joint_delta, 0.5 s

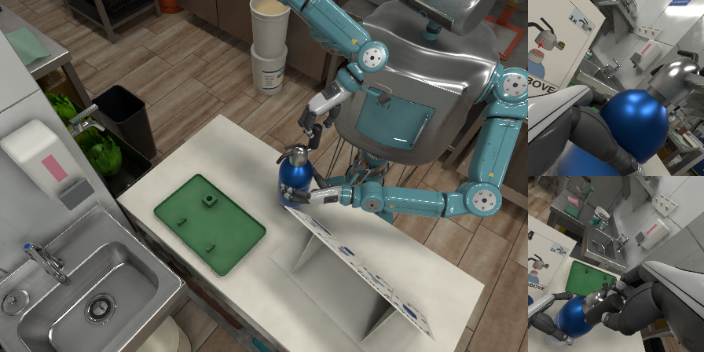R joints 150 28 -114 128 98 -94 130, 389 -166 324, 8 -4 -100, 73 -68 9, 20, tips 14 29 123, 24 65 125, 6 63 124. L joints 57 15 -83 88 37 -2 102, 428 -185 137, -33 -94 -12, -94 33 1, 94, tips 15 10 124, 21 -100 125, 4 -99 127. Torso joints 352. Camera 1001 -14 1030, -50 -24 -83, -46 89 2

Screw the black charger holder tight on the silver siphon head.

R496420471413594444629484t505530488i498484495m500488495 L498500502500498501498485t498462503i499521503m500518500
